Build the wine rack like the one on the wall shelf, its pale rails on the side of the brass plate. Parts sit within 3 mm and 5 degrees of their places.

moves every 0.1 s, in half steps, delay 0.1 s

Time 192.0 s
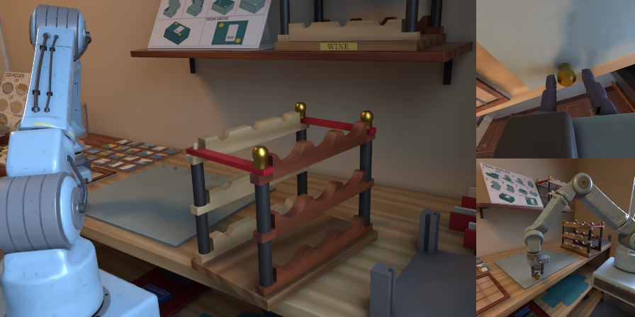C517 R386612544500600500561500421037e411500494

hold
hold
R500500500500500500463
hold
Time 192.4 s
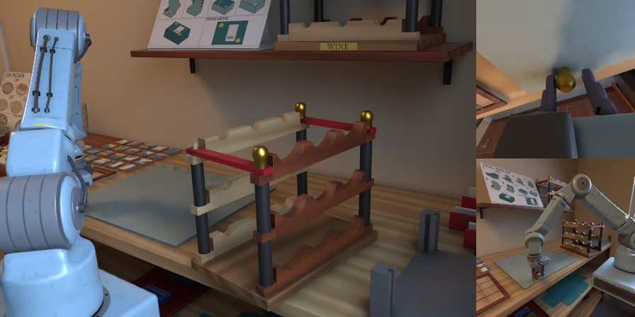C517 R386614544500600500561500421037e411502495

hold
hold
hold
hold
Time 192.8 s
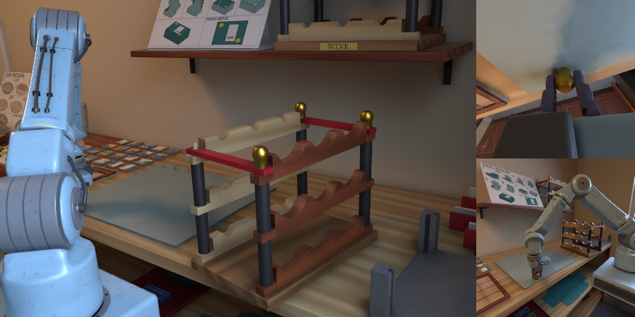C517 R386614544500600500561500421025e411502495

R501498498
R511486491500498500500
R525470478
R543456460
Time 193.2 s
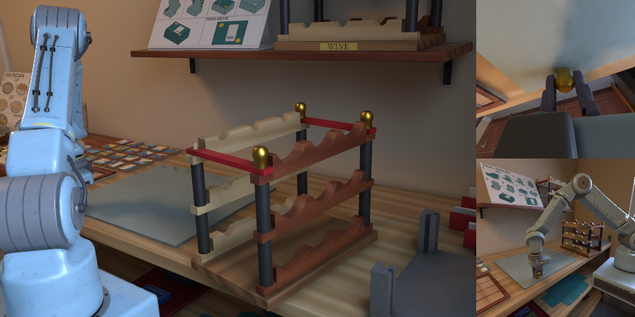C517 R388612542500600500561500421024e411500494

R555448446498498499500
R564444440
R568442438500498500500
R565444439500498500500
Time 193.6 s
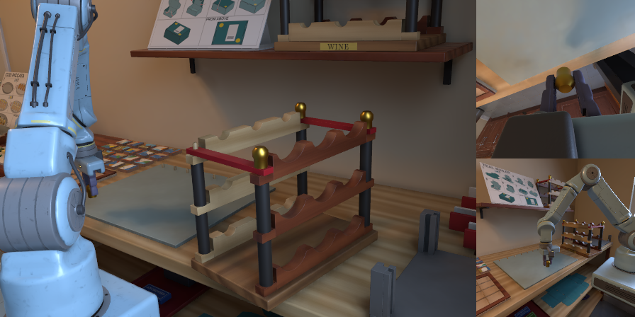C517 R400600531500600500562500422024e419488483

R567444437
R567444437498498499500
R565446439497496500500
R567444437
